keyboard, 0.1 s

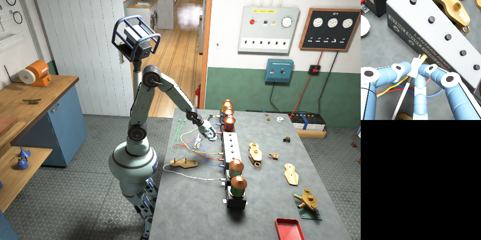R 230 1016 1286, 60 80 7, 17 -3 -99, 7, tips 0 -24 145, 7 0 148, -3 1 146. Base. Camera 1196, 1 57 82, 100 -1 0

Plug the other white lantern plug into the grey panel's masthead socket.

> d5 f10 w7 e2 z11 B 1 0 0.0
